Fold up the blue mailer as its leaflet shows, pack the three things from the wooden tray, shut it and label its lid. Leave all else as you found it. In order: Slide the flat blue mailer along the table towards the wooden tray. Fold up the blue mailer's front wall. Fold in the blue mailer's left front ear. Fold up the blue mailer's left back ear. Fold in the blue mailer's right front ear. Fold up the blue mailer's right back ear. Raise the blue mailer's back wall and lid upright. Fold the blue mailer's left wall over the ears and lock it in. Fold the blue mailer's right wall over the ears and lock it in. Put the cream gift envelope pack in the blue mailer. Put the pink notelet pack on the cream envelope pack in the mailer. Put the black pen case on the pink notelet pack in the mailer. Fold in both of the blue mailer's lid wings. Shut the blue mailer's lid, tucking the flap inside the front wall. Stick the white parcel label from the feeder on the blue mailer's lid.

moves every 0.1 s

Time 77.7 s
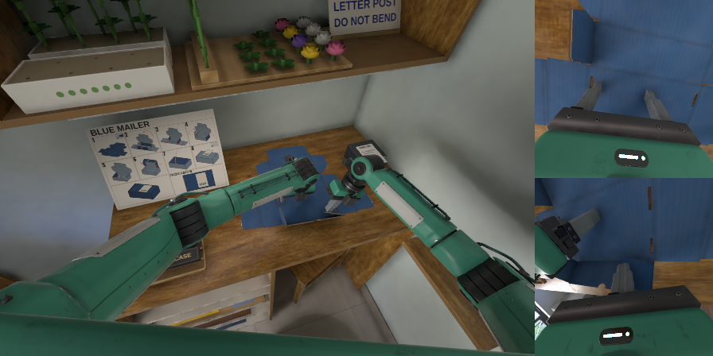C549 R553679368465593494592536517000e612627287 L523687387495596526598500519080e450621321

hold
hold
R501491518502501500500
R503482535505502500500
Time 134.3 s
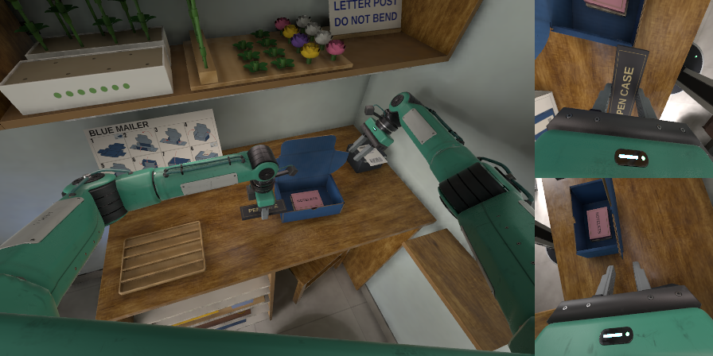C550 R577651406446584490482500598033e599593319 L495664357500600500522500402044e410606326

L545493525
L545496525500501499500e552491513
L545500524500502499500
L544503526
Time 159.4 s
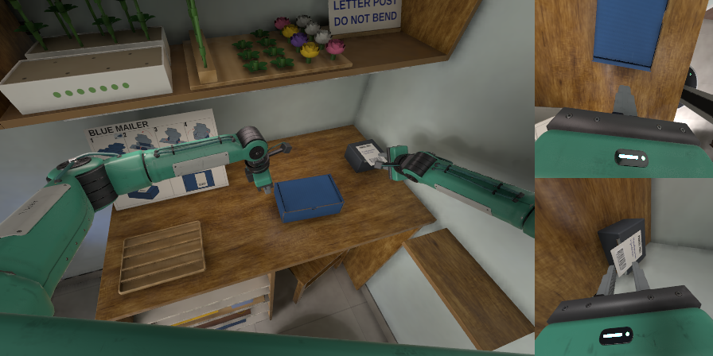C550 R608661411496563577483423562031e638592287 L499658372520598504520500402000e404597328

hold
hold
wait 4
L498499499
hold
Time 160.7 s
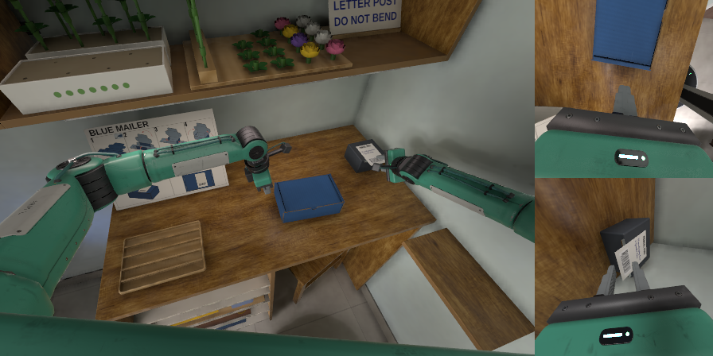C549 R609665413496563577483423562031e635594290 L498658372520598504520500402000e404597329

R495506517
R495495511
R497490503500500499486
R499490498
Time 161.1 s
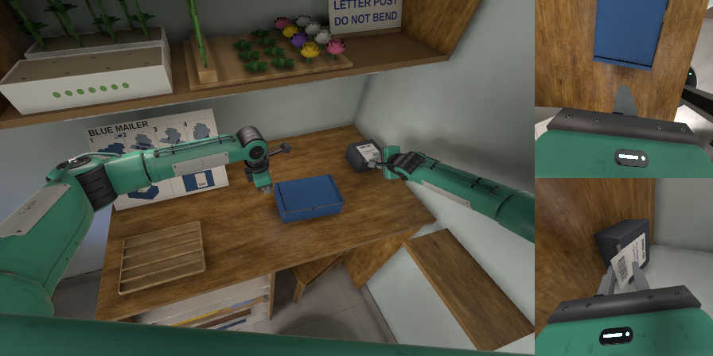C550 R608668419496563577483423562031e632594293 L499658372520598504520500402000e404597328

R499493498
R499498499
hold
hold
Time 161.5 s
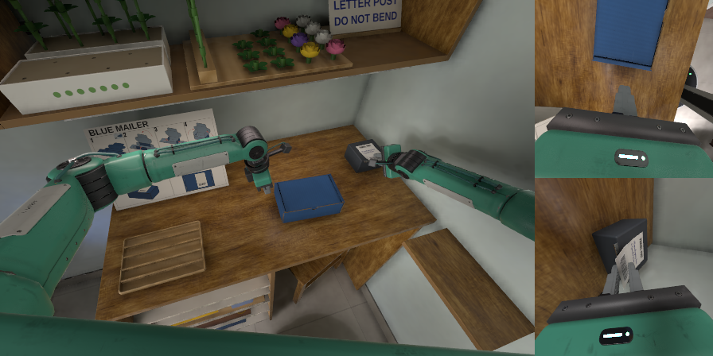C550 R608666419496563577482424562017e632594293 L498658372520598504520500402000e404597328

R499498497500500500483
R499498497
hold
hold
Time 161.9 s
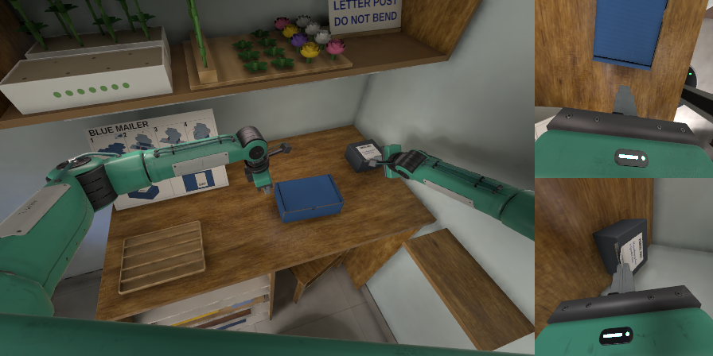C550 R608666418496563577482424562000e633593294 L498658372520598504520500402000e404597328

R498497501
R496487507
R494475515
R493470518
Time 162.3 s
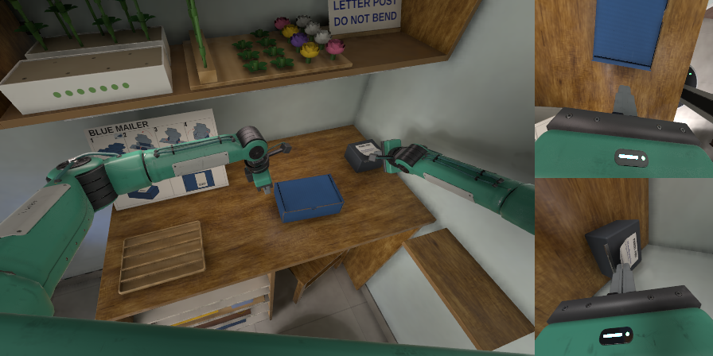C550 R607661422496563577483423562000e631591296 L498658372520598504520500402000e404597328

R493469516
R495470513e493483514
R495471509501500500500e496483509
R490467496504500501500
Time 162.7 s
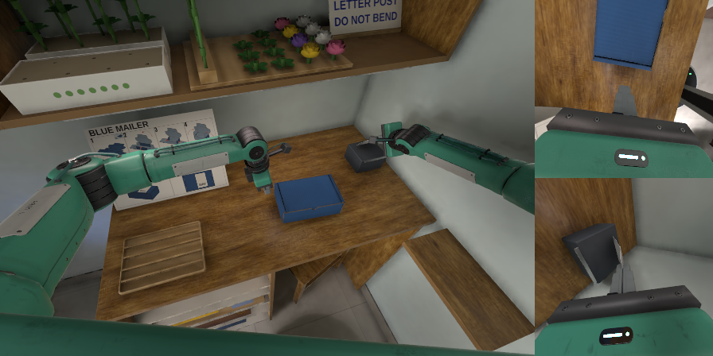C550 R605648429496563578483423562000e630583300 L498658372520598504520500402000e404597328

R482467482507500502500
R472479472506501502500
R462492468503502501500
R457500467
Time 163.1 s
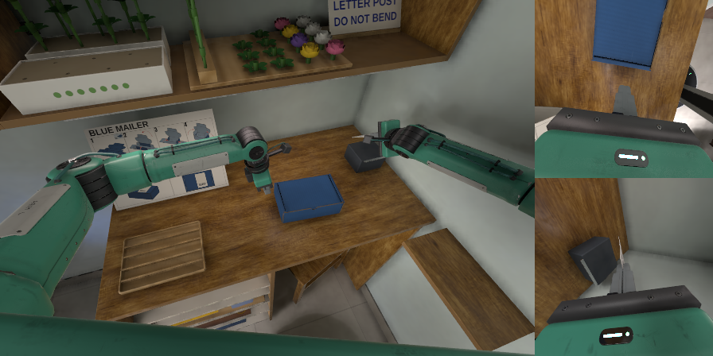C550 R595639420496557582485419556000e636586293 L498658372520598504520500402000e404597328

R456502469501501500500
R456502469502502500500
R457501468
R458502467501501501500
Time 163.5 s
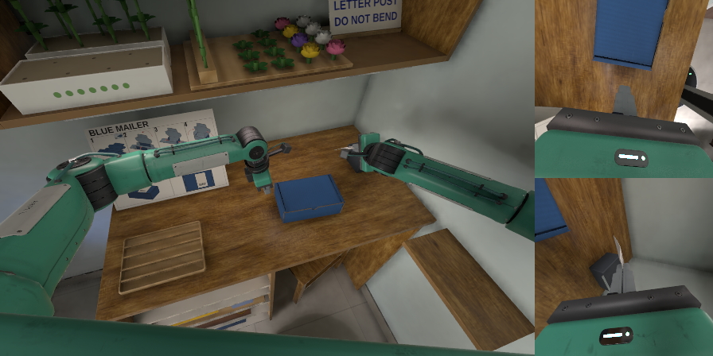C550 R577641406498556583486418555000e636593290 L498658372520598504520500402000e404597328

R458503467501501501500
R458504467501502500500e488515506
R458505467501502500500
R459507467
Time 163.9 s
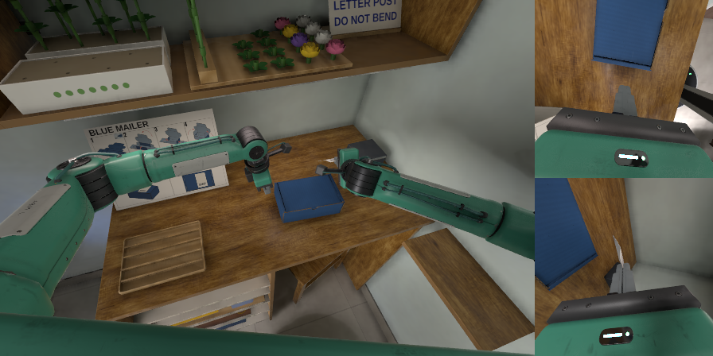C550 R556643391500554584488417554000e631600292 L498658372520598504520500402000e404597328

R461509468501501500500
R467509473
R474507479501501501500
R485504488
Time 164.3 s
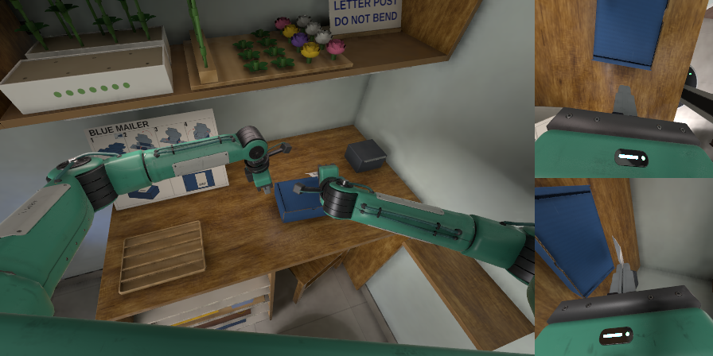C550 R542647379501553585490416553000e624608293 L499658372520598504520500402000e405597328

hold
hold
hold
hold
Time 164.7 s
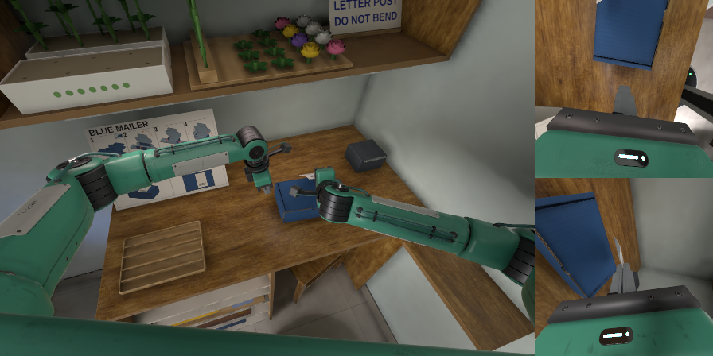C550 R540647378501553585490416553000e623609293 L499658372520598504520500402000e405597328

hold
R501507499 L512498506
R501515499 L525498515500500502500
R503519498e497505498 L533498520500501503500
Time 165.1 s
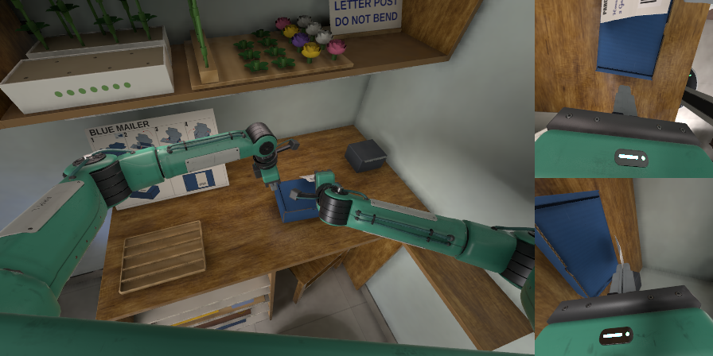C549 R541652379501553585490416553000e624610293 L506658377518598503519500402000e412597331

R504519497502500500500e498506496 L536498522500501503500
R502516493505500501500e499510492 L536498522500500503500
R501513490507500501500 L536498521500500503500
R501512490507500501500 L536499519500500503500
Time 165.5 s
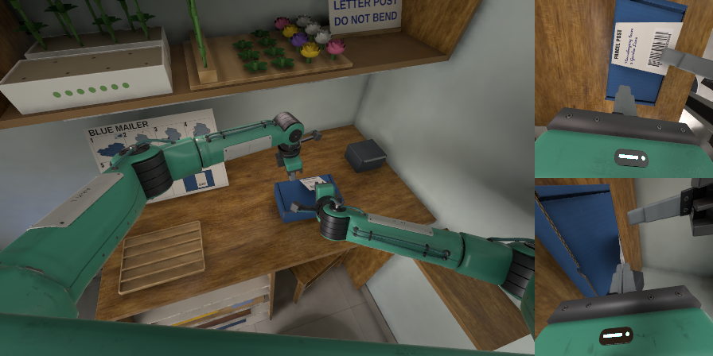C550 R542659376500547588491412547000e623614289 L522658386513599502519499402000e433594335

R501511492507500502500 L536503516
R500512493508500502500 L536511511501500501500
R500513494508500501500 L534518506
R499512495506501501500 L522522502
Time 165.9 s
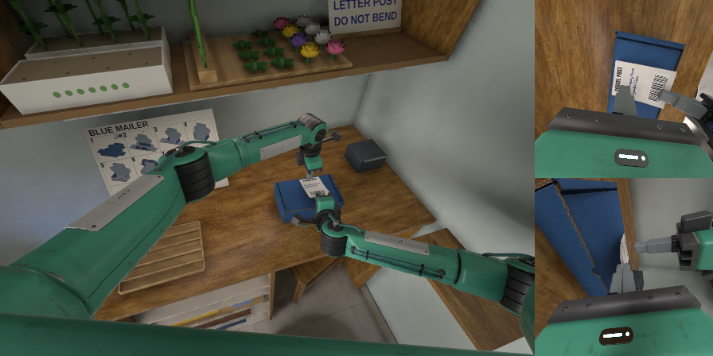C550 R542665373500537593493407537000e622620283 L537664391512599502519500402000e456594333

R499510496505501501500 L508523500
R498505497 L500520499
L498514499
L499507498
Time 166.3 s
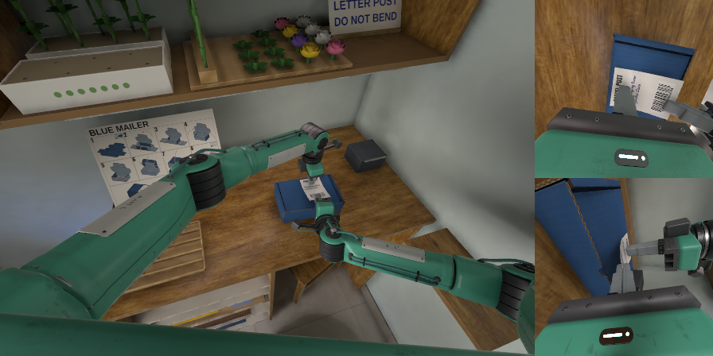C549 R543667373500533594493406533000e622622282 L538671392512599503519500402000e463597331

L499506498
hold
hold
R499496498500499500514
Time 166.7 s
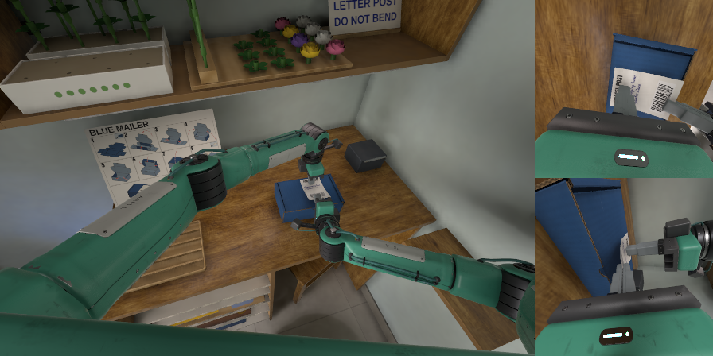C549 R543667373500533594493406533002e622622282 L538671392511599503519501402000e463597331

R499493498
R499494498
R501497499
R507497493 L499505498
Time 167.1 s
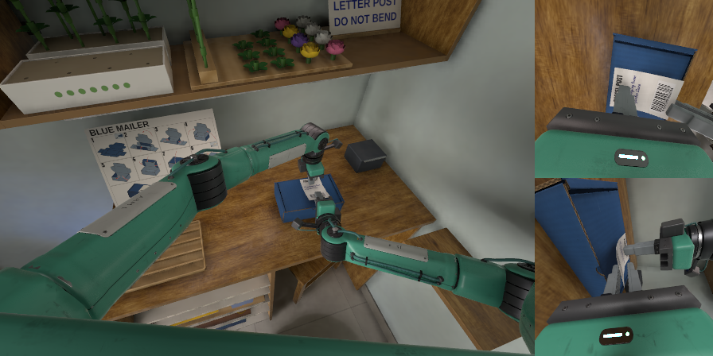C549 R543665372499533594493406533014e623622282 L538671392511599503519501402000e463597331

R515494486498499500500
R523490487494497501500e527477491
R529487493490494501500e532465492 L499504498
R530487497488493501500e533460492 L499499495
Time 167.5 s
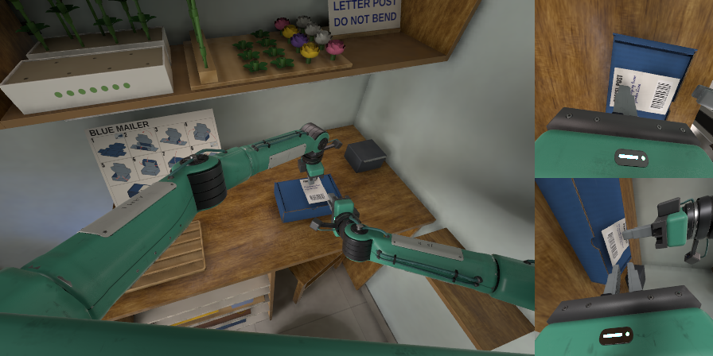C549 R554661368493544590492410543014e633613277 L538671392511599503519501402000e463597331

R528487498487493501500 L500494491
R523488498488493501500 L502493480e488500504
R518488498491494501536 L503496473
R509492498495497500500 L501504478
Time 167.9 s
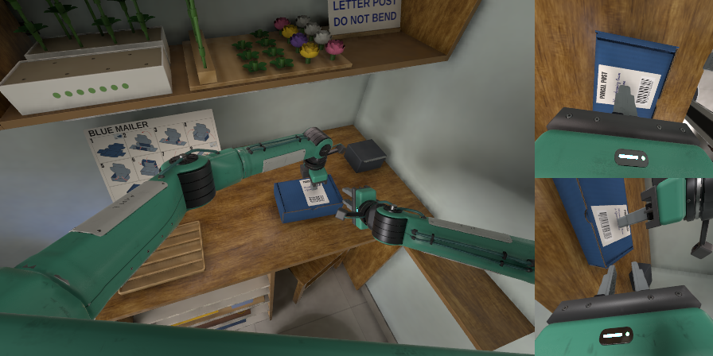C550 R564656367485557581489418556040e644597273 L540670383512599503519501402000e457598331

L500511489
R500500500500500500500 L500509497
L500504498499500500500
L500499496
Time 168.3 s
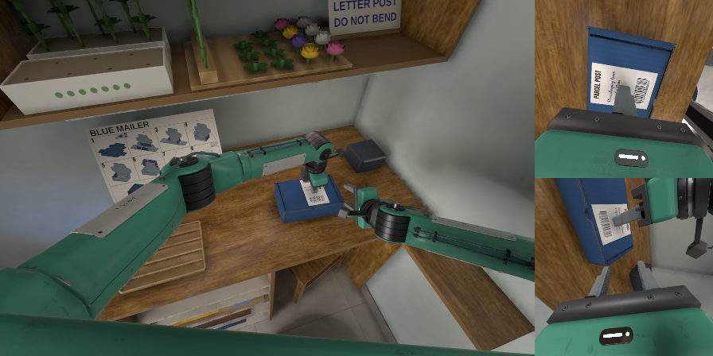C549 R564657367484557581489418556050e645596273 L540671382511599503519500402000e457599331

L501493491
L503492481
L503495473
L501505479
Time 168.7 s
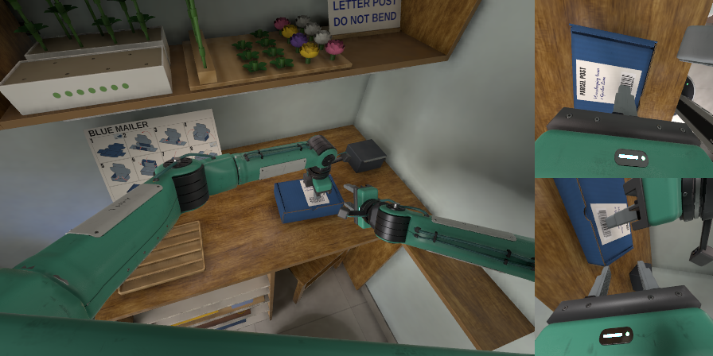C550 R564656367485557581489418556050e645596273 L541669375512599502519500402000e453600331

L500511490
L500509497
L500503498
L499491498e500494503
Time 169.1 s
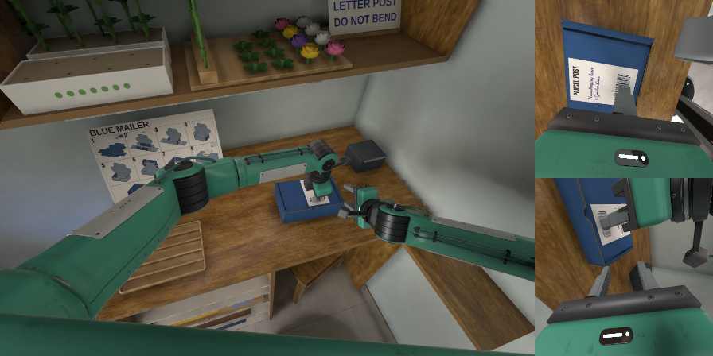C549 R564657367485557581489418556050e645596273 L541671373511599502519500402000e453602331

L497476497e494488507
L486466496e481487509
L474467492e470489509
L467472490
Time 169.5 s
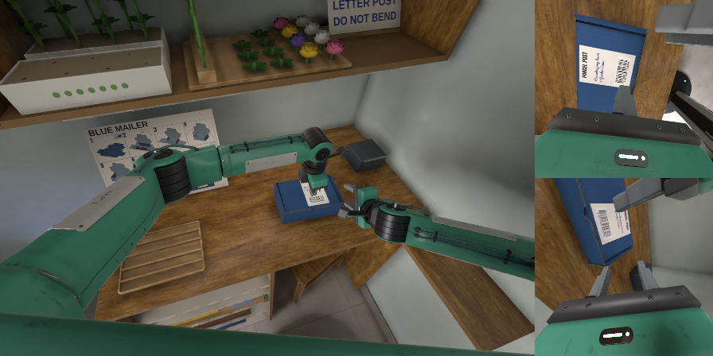C550 R564656367485557581489418556050e645595273 L534658370512599503519500402000e443596334

L465476490500500500540
L469481491500500500540
L477486492500500500540
L487492495499500501531
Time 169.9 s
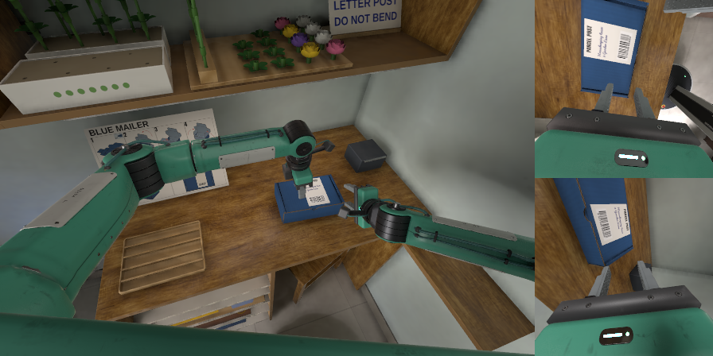C550 R564656367485557581489418556050e645595273 L523651367512599503519501402049e429594335

L495497498
L499499499500500500500
hold
hold
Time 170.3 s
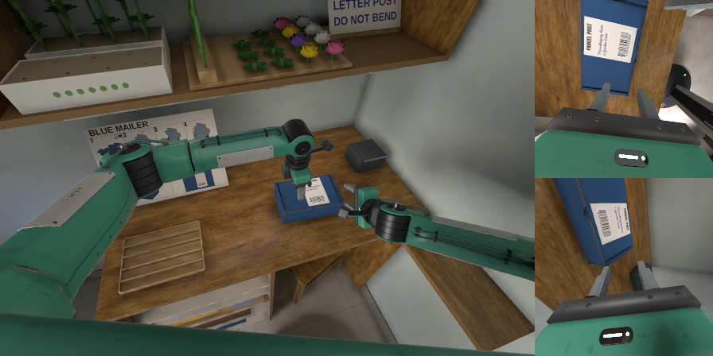C550 R564656367485557581489418556050e645595273 L522651367511599503519500402050e428594335

hold
hold
R494490501 L491495498
R490481504 L483491496
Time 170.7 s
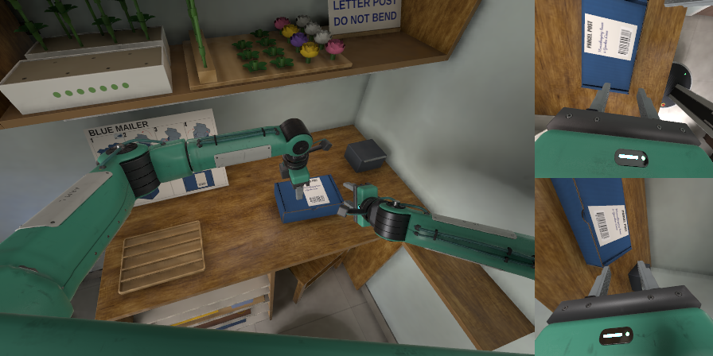C550 R563654368484557581489418556050e644595274 L520649367511599503519500402050e426593335

R486475505 L477488495
R485474505 L476488495
R488478504 L480490495
R491483503 L485492496
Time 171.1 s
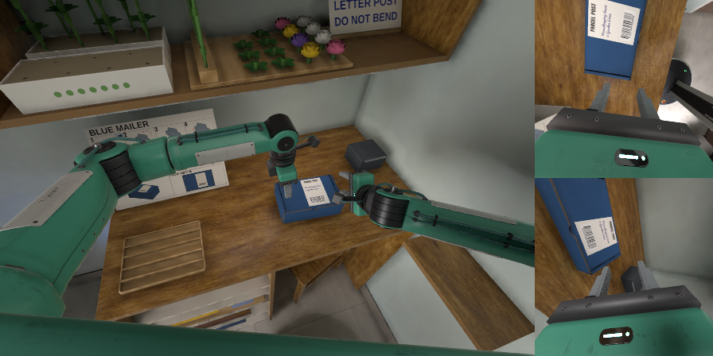C550 R558644370485557581489418556050e644593278 L512645365512599503519500402050e418592334

R495490501 L492495498
hold
hold
hold
